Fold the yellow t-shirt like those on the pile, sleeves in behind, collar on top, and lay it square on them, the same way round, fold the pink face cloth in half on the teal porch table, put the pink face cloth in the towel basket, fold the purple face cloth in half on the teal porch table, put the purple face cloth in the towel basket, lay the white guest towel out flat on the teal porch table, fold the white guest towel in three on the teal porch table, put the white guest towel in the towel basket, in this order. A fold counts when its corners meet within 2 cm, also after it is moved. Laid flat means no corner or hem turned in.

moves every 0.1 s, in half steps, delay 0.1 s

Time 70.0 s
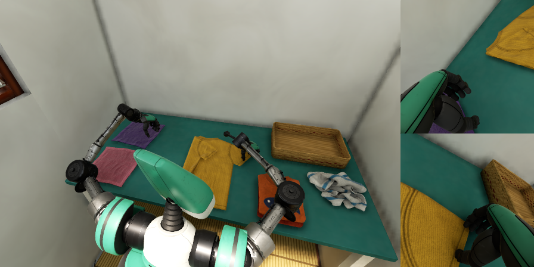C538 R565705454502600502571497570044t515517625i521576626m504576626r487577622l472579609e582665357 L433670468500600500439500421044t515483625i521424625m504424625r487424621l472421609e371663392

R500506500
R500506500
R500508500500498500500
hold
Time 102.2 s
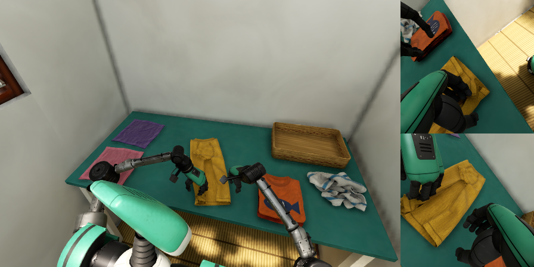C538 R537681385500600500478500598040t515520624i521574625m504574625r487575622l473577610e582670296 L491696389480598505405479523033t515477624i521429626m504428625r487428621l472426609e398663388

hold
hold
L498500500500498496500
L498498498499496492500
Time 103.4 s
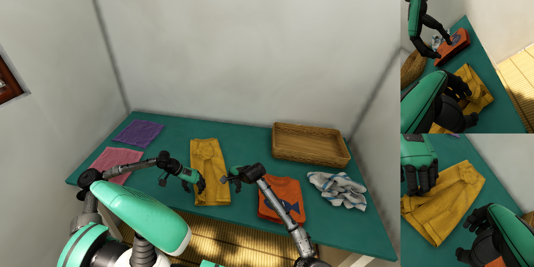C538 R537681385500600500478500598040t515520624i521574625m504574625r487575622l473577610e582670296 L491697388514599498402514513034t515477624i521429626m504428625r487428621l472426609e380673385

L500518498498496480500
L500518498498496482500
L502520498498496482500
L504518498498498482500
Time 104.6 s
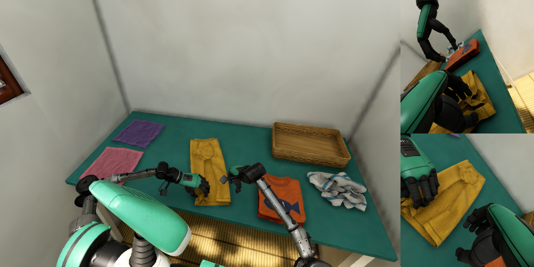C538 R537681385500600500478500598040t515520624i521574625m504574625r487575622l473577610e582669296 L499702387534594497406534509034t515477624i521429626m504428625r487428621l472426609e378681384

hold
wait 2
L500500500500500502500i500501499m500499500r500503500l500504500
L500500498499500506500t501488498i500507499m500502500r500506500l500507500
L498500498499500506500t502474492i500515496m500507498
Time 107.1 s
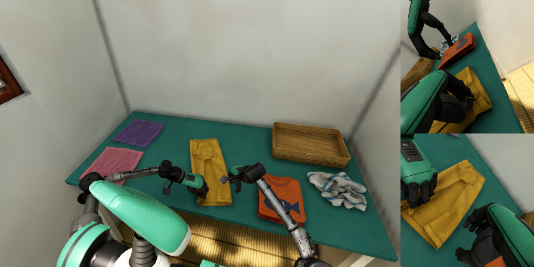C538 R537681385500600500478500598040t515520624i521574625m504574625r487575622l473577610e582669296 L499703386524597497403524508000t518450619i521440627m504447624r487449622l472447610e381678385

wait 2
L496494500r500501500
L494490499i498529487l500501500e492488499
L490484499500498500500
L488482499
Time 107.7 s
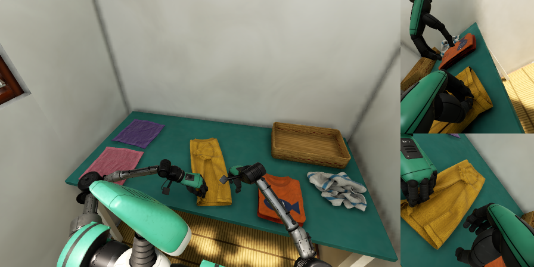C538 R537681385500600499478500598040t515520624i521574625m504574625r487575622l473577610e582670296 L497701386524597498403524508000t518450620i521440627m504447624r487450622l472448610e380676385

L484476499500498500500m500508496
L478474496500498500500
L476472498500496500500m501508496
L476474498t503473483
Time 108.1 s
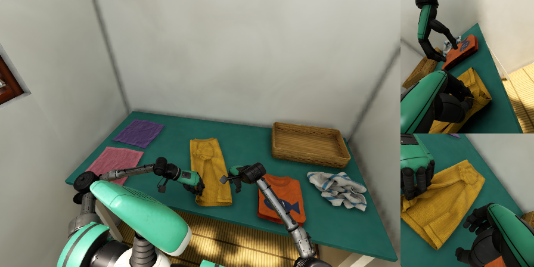C538 R537681385500600500478500598040t515520624i521574625m504574625r487575622l473577610e582670296 L493696386524597498403525506000t518450620i521440627m503448623r487450622l472448610e377674384

L476478498
L474478498
L472478497
L470480495
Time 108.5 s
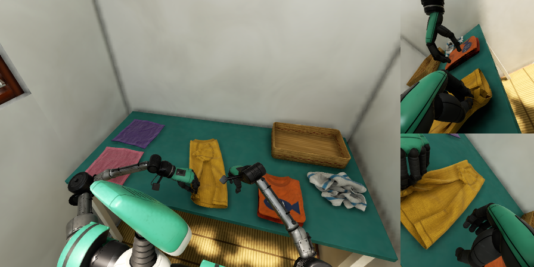C538 R537681385500600499478500598040t515520624i521574625m504574625r487575622l473577610e582670296 L488692386524597498403524505000t518450620i521440627m504448624r487450622l472448610e372673382

L472482497
L472484497
L474486496
L476486496
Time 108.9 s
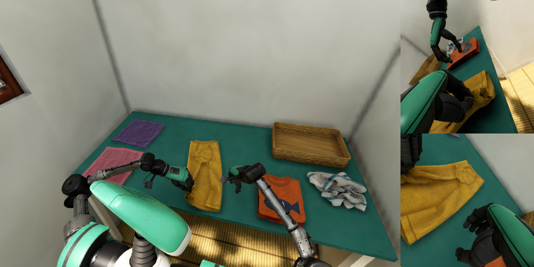C538 R537681385500600499478500598040t515520624i521574625m504574625r487575622l473577610e582670296 L481688385524597498403525505000t518450620i521440627m504448624r487450622l472448610e367673379

L482490498
L488494499
hold
L498498500
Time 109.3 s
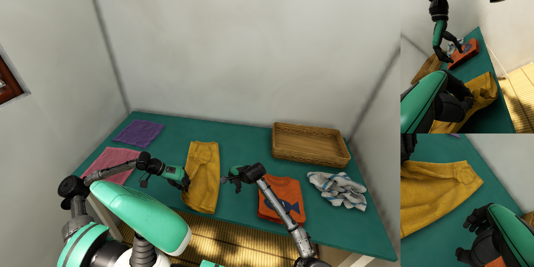C538 R537681385500600500478500598040t515520624i521574625m504574625r487575622l473577610e582670296 L479687385524597498403524505000t518450620i521440627m504448624r487450622l472448610e365673378

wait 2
L498502500502500502500
L496504500502500504500
L496508502501500506500
L494512503501502508500
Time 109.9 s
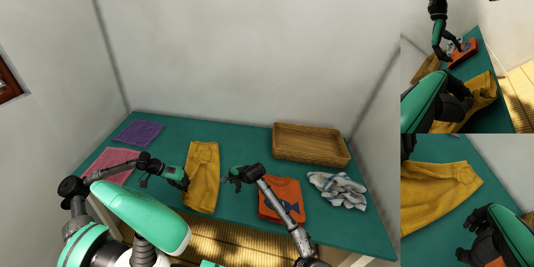C538 R537681385500600500478500598040t515520624i521574625m504574625r487575622l473577610e582670296 L478687385522597499403522506000t518450620i521440627m504448624r487450622l472448610e366673378

L494516503501502510500e506494503
L496520502501502512500e506488503
L498522502501502514500e513494507
L500522502503504516500e517496510
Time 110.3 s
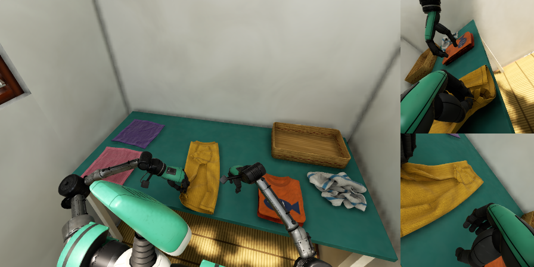C538 R537681385500600500478500598040t515520624i521574625m504574625r487575622l473577610e582670296 L477691386514599499401514507000t518450620i521440627m504448624r487450622l472448610e367671379

L502520502502504518500
L506516501504502522500
L510518499504502526500
L512516497503502528500
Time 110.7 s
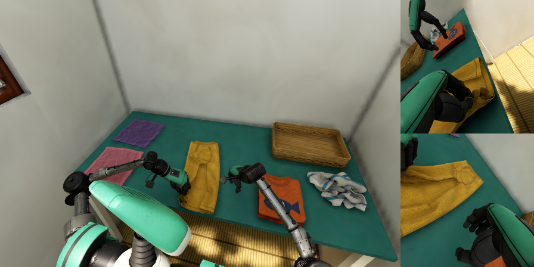C538 R537681385500600499478500598040t515520624i521574625m504574625r487575622l473577610e582669296 L477696386499600501400499510000t518449620i521440627m504448624r487450622l472448610e375669383

L514518497503502528500
L516516495504502526500
L516514495504502522500r500501500
L514512495502502518500i498530487
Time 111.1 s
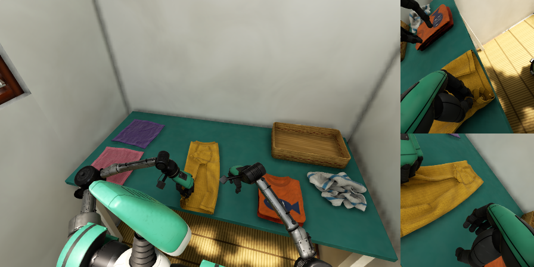C538 R537681385500600499478500598040t515520624i521574625m504574625r487575622l473577610e582669296 L480700386479598503403479511000t518449619i521440627m504448624r487450622l472448610e386665386

L510510497501502514500
L508506497501500510500
Li497530486m500508496l500501500
Lt502473483
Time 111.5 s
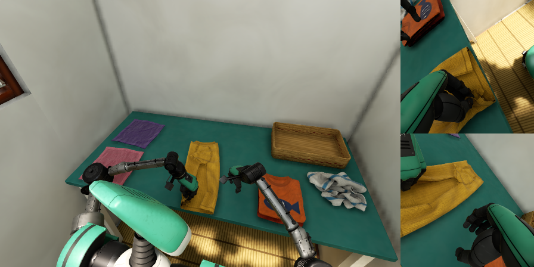C538 R537681385500600499478500598040t515520624i521574625m504574625r487575622l473577610e582669296 L481702385469595504406469511000t518449620i522440627m504448624r487451622l472448610e391664387

hold
hold
Lm501505497
Lt501482490i498524490m501501499r500498500l500498500
Lt498501500i498511495m500495501r500493500l500493500
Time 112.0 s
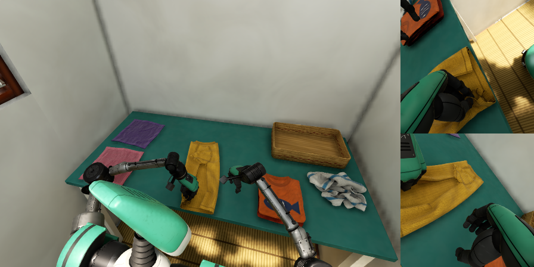C538 R537681385500600500478500598040t515520624i521574625m504574625r487575622l473577610e582669296 L481702385470595504405469511000t518449620i522440627m504451622r487451622l472449610e391664387

L500500500t498515504i501502498m500490503r500492500l500490500
Lt497518505i504502498m500490503r500491500
Lt495519505i502502499m500491503l501495500
Lt498510502i501499500m500496501r500496500l501497500
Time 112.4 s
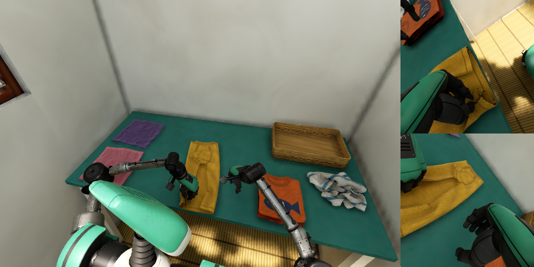C538 R537681385500600500478500598040t515520624i521574625m504574625r487575622l473577610e582669296 L482702385470595504405469511006t516463624i520441625m504442625r487442621l472440609e391664387

L498496500499502492500t499506500i501495500m500495500r500494500l500494500
L498496500498502482500t500499499i500498500m500499499r500498500l500498500
L496496500496500478500t500503499i500494500m500495499r500495500l500494500e458514494
L494496499498500478500r500496500
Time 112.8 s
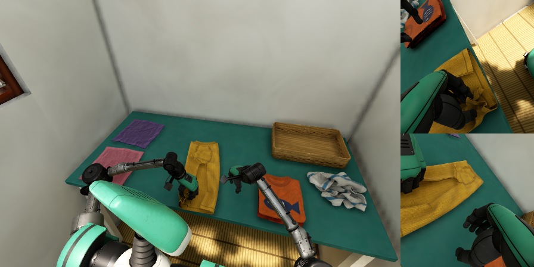C538 R537681385500600500478500598040t515520624i521574625m504574625r487575622l473577610e582670296 L482701385478597503403478512017t515469624i521438625m504437625r487437621l472435610e386666386

L496498502499500486500m500497500
L500498500
hold
hold
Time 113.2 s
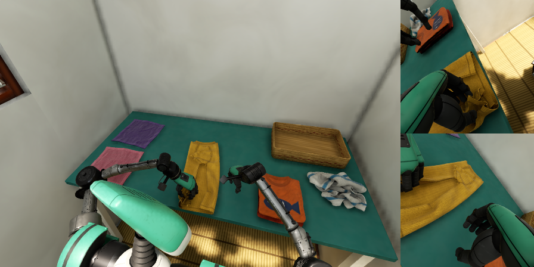C538 R537681385500600500478500598040t515520624i521574625m504574625r487575622l473577610e582670296 L481701385486599502402486512024t514473624i521434625m504434625r487433621l473431609e383667386

hold
hold
hold
L502494498501500512500
L504492498502500522500
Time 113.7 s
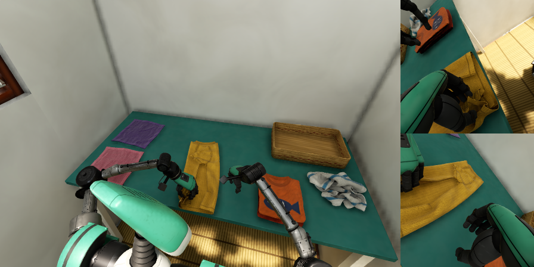C538 R537681385500600500478500598040t515520624i521574625m504574625r487575622l473577610e582670296 L481701385485599502402485512024t514473624i521434625m504434625r487433621l473431609e385667386

L506492499504500526500
L506496499503500528500
L506496499503500528500
L506496499504500526500
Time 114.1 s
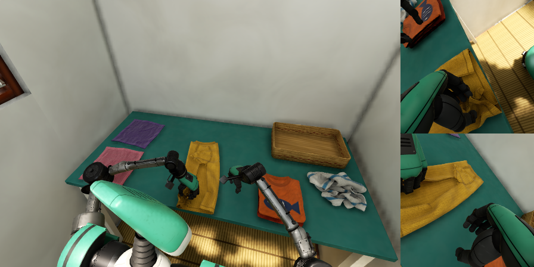C538 R537681385500600499478500598040t515520624i521574625m504574625r487575622l473577610e582670296 L482700385463593504408463512024t514473624i521434625m504434625r487433621l473431609e396661387

L504498498503500516500
hold
hold
L500498500
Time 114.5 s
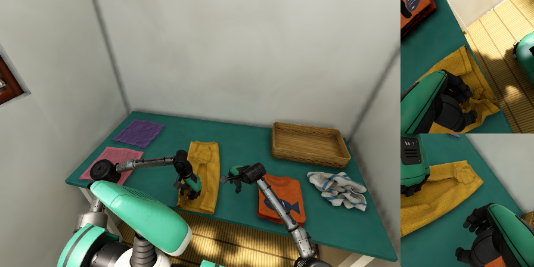C538 R537681385500600500478500598040t515520624i521574625m504574625r487575622l473577610e582670296 L482699385456590505411456511024t514473624i521434625m504434625r487433621l473431609e400660387

hold
hold
L498500496
L499502494r500501500l500501500
L499502492t501496500i500502500m500501500
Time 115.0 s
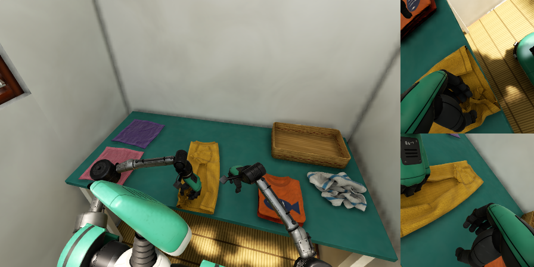C538 R537681385500600500478500598040t515520624i521574625m504574625r487575622l473577610e582670296 L482699384456590505411456511024t514473624i521434625m504434625r487433621l473431609e400660387

L499504492500500498500t501499500m500502500r500502500l500502500
L499504494499500490500t501495499i500503499m500501500r500503500l500503500e482500498
L498504496498500482500t502484496i499508498m500504499r500505500l500505500
L498502496496500476500t500498500i500504500m500504500
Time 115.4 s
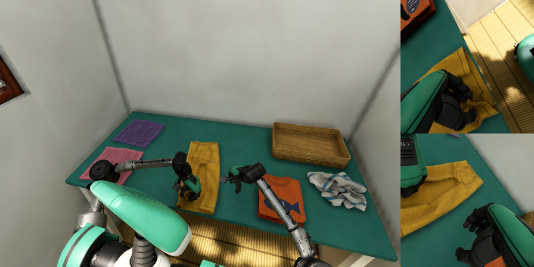C538 R537681385500600500478500598040t515520624i521574625m504574625r487575622l473577610e582670296 L482700383461592505409460512018t515469623i521437625m504435625r487436621l473434610e396660387

L498502498497500472500t499501501r500505500l500505500
L500502500496500474500t499504503i500501502m500503501r500505500l500506500
L500502500496500478500t499500501i500503500m500504500r500505500l500506500
L502502500497500486500t500497500i500505500m500505500r500505500l500506500
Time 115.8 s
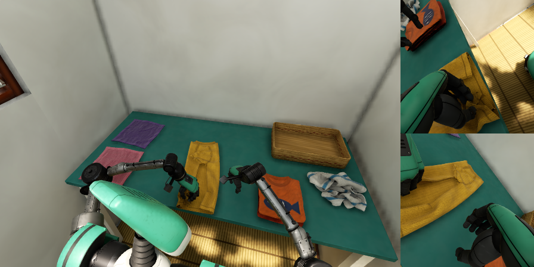C538 R537681385500600499478500598040t515520624i521574625m504574625r487575622l473577610e582670296 L483701383479598503403479512011t515466624i521440626m504440625r487442621l472441610e387666386

Lt500495500i500506500m500505500r500505500l500506500
Lm500505500r500505500l500506500
Lt500496500i500506500m500505500r500505500l500506500
Lt500495500i500506499m500505500r500505500
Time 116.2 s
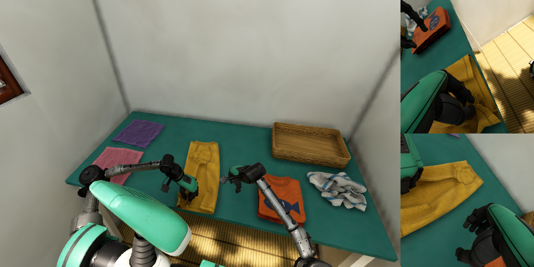C538 R537681385500600500478500598040t515520624i521574625m504574625r487575622l473577610e582670296 L483702383483599502402483513001t515462625i521446626m504446625r487448622l472448610e386667386

Lt500494500i500507498m500505500r500504500
Lt500492499m500506499
Lt502481493i498512496m501505497
Lt504465483i497520491m501509495
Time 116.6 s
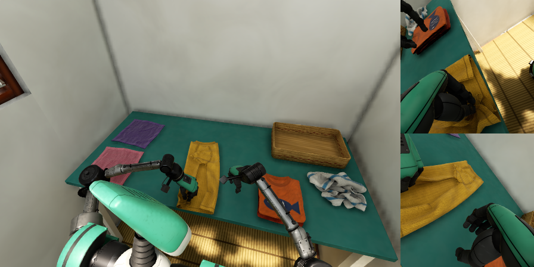C538 R537681385500600500478500598040t515520624i521574625m504574625r487575622l473577610e582670296 L483702383483599502402483513000t515461626i521448626m504450626r487453622l472451610e386667386

Lt507454472i496527486m501512492
hold
L496496500500500498500t507457474
L494494497500500496500
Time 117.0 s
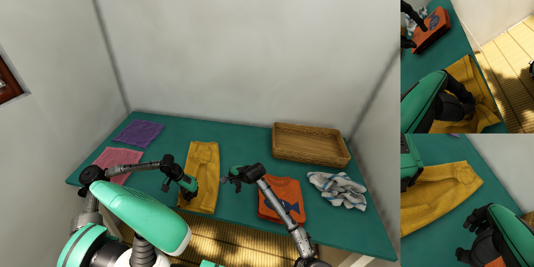C538 R537681385500600500478500598040t515520624i521574625m504574625r487575622l473577610e582670296 L483701383484599502402484513000t515459625i523448626m507449626r487453622l472451610e385667386

L490490497501500494500m498513493
L488486495499500490500
L484482495497500488500
L482480494497500486500t507460475
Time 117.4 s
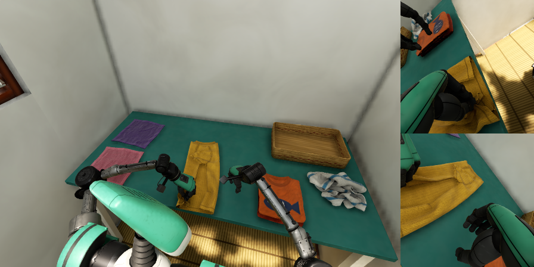C538 R537681385500600500478500598040t515520624i521574625m504574625r487575622l473577610e582670296 L481699382491600501401490513000t513450622i522454624m502448626r487453622l472451610e380668385

L480480494499500486500t507467478m503515492
L481480492499500488500m504515492
L481480492499500492500t507467479
L483480492
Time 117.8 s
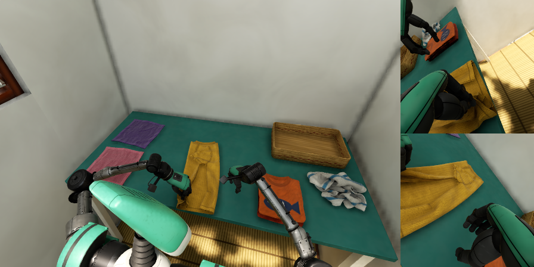C538 R537681385500600500478500598040t515520624i521574625m504574625r487575622l473577610e582670296 L477694380500600501401500512000t513449621i522454624m502448627r487453622l472451610e373669382

L483480490
L483480490
L485482493
L487484493
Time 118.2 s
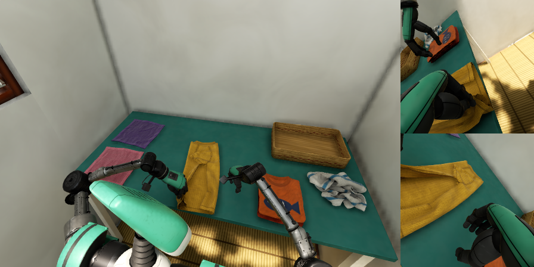C538 R537681385500600500478500598040t515520624i521574625m504574625r487575622l473577610e582670296 L474690379500600501401500513000t513449621i522454624m501448627r487453622l472451610e371668381

L490488495
L492492495
hold
L498498498
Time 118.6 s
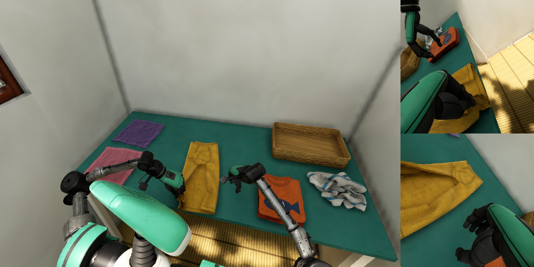C538 R537681385500600500478500598040t515520624i521574625m504574625r487575622l473577610e582670296 L472689378500600500401499513000t513448621i522454624m501448627r487453622l472451610e369668380

hold
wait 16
L496496500500500498500e492494495
L492494501
L486490503498502496500
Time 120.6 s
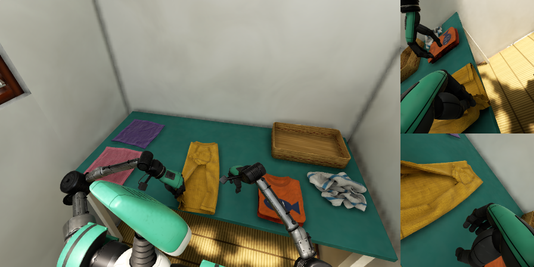C538 R537681385500600499478500598040t515520624i521574625m504574625r487575622l473577610e582670296 L472688378500600500401500513000t513448621i522454624m501448627r487453622l472451610e368667379

L482486502499502492500
L478486502497502486500
L478486502497504484500
L488492501498504496500
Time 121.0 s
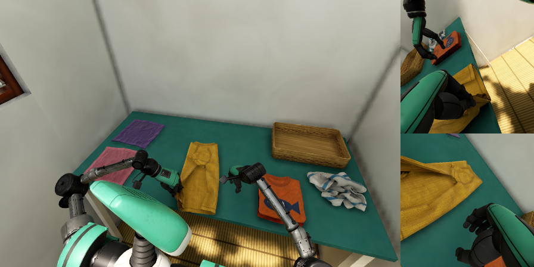C538 R537681385500600500478500598040t515520624i521574625m504574625r487575622l473577610e582670296 L468685378509600499402509515000t513448621i522454624m501448627r487453622l472451610e362670376

L504500498501502510500
L521508494504502522500
L529512493506500527500
L531514493506500525500
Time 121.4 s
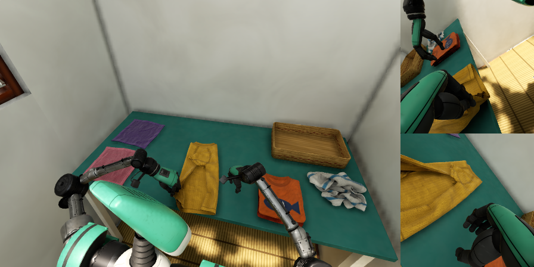C538 R537681385500600499478500598040t515520624i521574625m504574625r487575622l473577610e582670296 L469686378499600500401499516000t513448621i522454624m501448627r487453622l472451610e370667380

L531516491504500522500
L529516491504500520500
L529516493504500520500e555472513
L529516493504500522500
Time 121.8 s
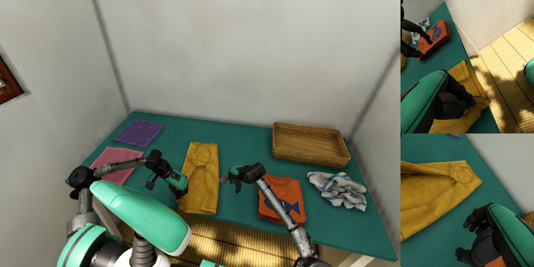C538 R537681385500600499478500598040t515520624i521574625m504574625r487575622l473577610e582670296 L476690376480598503403480516000t513448621i522454624m501448627r487453622l472451610e382662384

L529518493506500527500
L529522493506500527500
L529522493506500527500
L527522492506500527500
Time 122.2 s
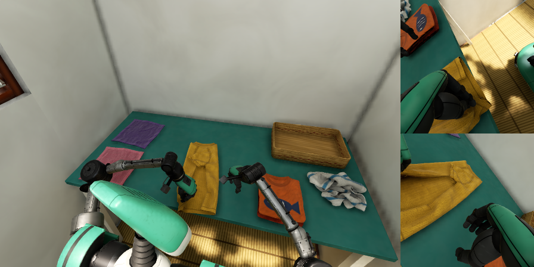C538 R537681385500600499478500598040t515520624i521574625m504574625r487575622l473577610e582670296 L481694375463593506408463515000t513448621i522454624m501448627r487453622l472451610e397657386

L525522494506500527500
L525524494504500526500
L525524494504500524500
L522522496504500520500
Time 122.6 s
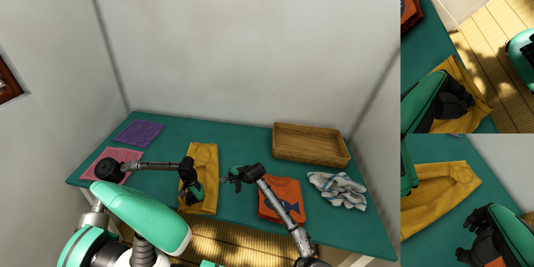C538 R537681385500600499478500598040t515520624i521574625m504574625r487575622l473577610e582670296 L485699374445583508418444513000t513447621i522454624m501448627r487453622l472451610e412655386

L518518496504500518500
L512514497503500514500
L508508497503500508500
L504504498502500504500
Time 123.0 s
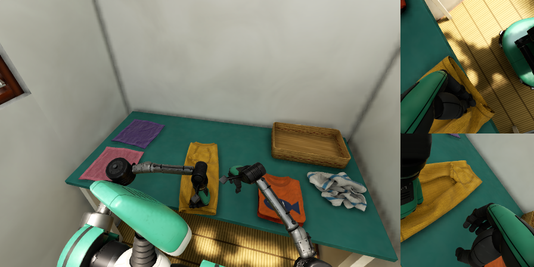C538 R537681385500600500478500598040t515520624i521574625m504574625r487575622l473577610e582670296 L489703374434575510426434512000t513447621i522454624m501448627r487453622l472451610e420655384

hold
hold
hold
L496498500
L492496501t506475485i497517491m504513493l500499500
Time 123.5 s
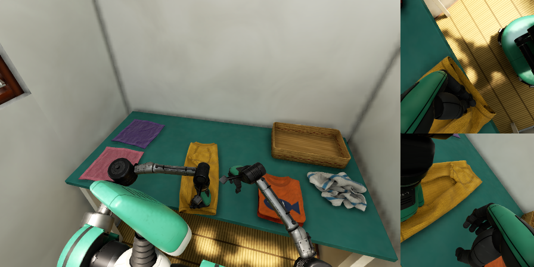C538 R537681385500600500478500598040t515520624i521574625m504574625r487575622l473577610e582670296 L489703374434574511427433511000t513447621i522454624m501448627r487453622l472451610e420655384

L492494501t504495497i499503498m503505496r500494500l499494500
L494494501t502507503i500497501m502502498r500496500l500495500
L498494500t501517504i499491501m500497498r500492500l500490500
L502494498i500495500m501501497r500497500l501497500
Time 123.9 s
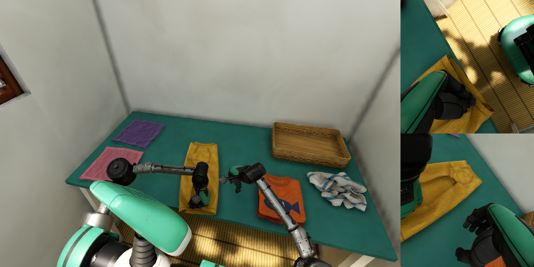C538 R537681385500600500478500598040t515520624i521574625m504574625r487575622l473577610e582670296 L487702374434574511426433512000t514447621i522451625m503445628r487449622l472446610e419655384

L506494499t502526504i499489501m501496496r500492500l501494499e507488495
L508494499t503534504i500486501m501491496r501491500l501493499e509490495
L511494495t506540502i501479502m501485496r500486500l498486500
L513490493t501515500i500486500m500488500r500487500l499487500
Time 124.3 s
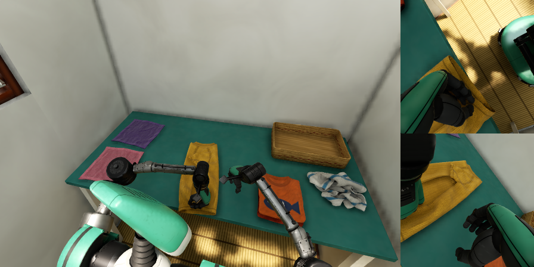C538 R537681385500600500478500598040t515520624i521574625m504574625r487575622l473577610e582670296 L489701374434574511427433511021t515474624i522440625m504437623r488439621l473438609e421653383

L512484495t499499500m500494502l500491500
L512476497500500498500t498498500i499500500m500497502l501495500
L506466501497502488500t500493500i499506500m500500501r500504500l501504500
L499454508496502478500t500499500i500496500m500498500r500497500l500497500
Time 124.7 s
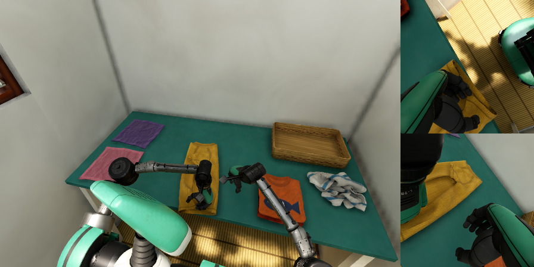C538 R537681385500600500478500598040t515520624i521574625m504574625r487575622l473577610e582670296 L492696373437577510424436512037t515482624i521432625m504427625r487429622l472427609e422652383

L486448517495500471500
L478448524495500469500
L469452533495500467500e421504511
L462458539493500467500e415510508
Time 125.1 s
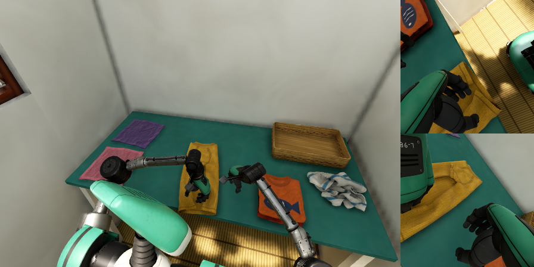C538 R537681385500600500478500598040t515520624i521574625m504574625r487575622l473577610e582670296 L489687377453588508413452514040t515480624i521426625m504425625r487425622l472423609e408652385

L454466542493500469500
L452474544495500469500
L456480538497500472500
L465488531496500478500
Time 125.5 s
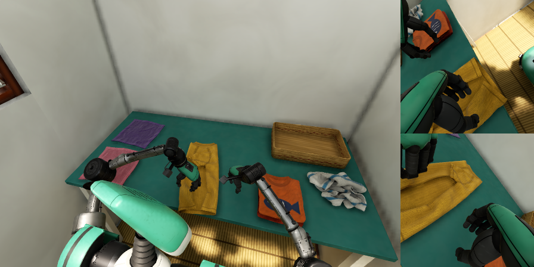C538 R537681385500600500478500598040t515520624i521574625m504574625r487575622l473577610e582670296 L480680387478597504404478516040t515480624i521426625m504425625r487425622l472423609e390658385

L480494516497500488500
hold
hold
hold
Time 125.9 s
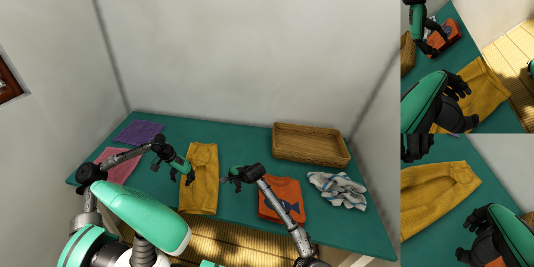C538 R537681385500600500478500598040t515520624i521574625m504574625r487575622l473577610e582670296 L477679389484599503403483516040t515480624i521426625m504425625r487425622l472423609e386660385

hold
B497498500
B488494500
R500498496 B476488500
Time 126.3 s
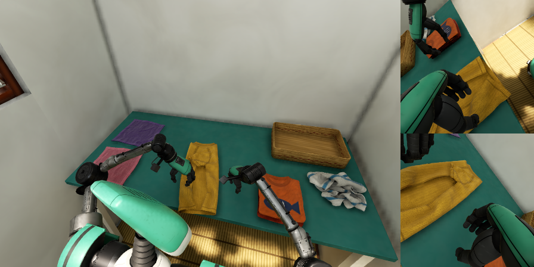C538 R538682383500600499478501597040t515520624i521574625m504574625r487575622l473577610e582670294 L478680386483599502403483516040t515480624i521426625m504425625r487425622l472423609e386660383

L501494492 B464481499
B455476499
B449473499
B447472500
